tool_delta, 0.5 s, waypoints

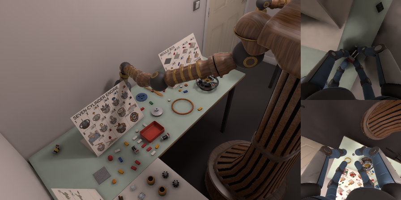R 651 849 1390, 0 100 0, -90 0 -44, 43, tips 0 -32 179, 32 0 179, 0 31 179, -32 0 179. L -328 1138 1193, -29 95 -14, -86 -32 -40, 50, tips 0 42 179, 21 0 181, 0 -28 179, -20 0 181. Base. Camera 1965, -6 70 72, 100 9 0

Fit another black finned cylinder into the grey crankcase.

R500500500499500499499t500499500i500500500m500500500r500500500 L500506481500500499501t500501500i490500496m500500500r509500496 B500500500
